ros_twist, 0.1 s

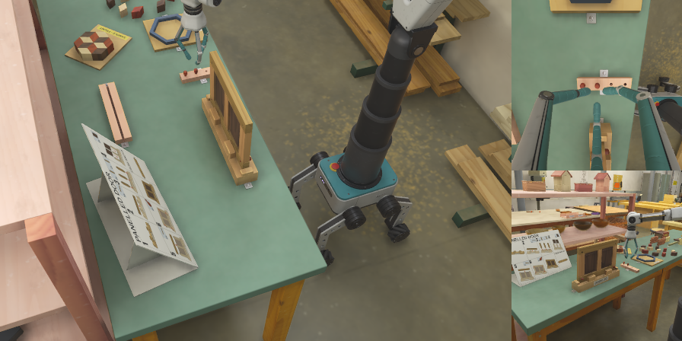R 604 -352 99, 0 0 -100, -86 51 0, 29, tips 0 -21 200, 18 10 200, -18 11 200. Base. Camera 1004 1026 1374, -26 -53 -80, -93 37 6

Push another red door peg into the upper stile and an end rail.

twist: {linear: {x: -0.004, y: 0.001, z: -0.015}, angular: {x: 0.00, y: 0.00, z: 0.00}}
gripper: {position: 0.028}
thumb: {thumb_x: 0.000, thumb_y: 0.000, thumb_z: 0.000}
index: {index_x: 0.000, index_y: 0.000, index_z: 0.000}
middle: {middle_x: 0.000, middle_y: 0.000, middle_z: 0.000}
cmd_vel: {linear: {x: 0.000, y: 0.000}, angular: {z: 0.00}}
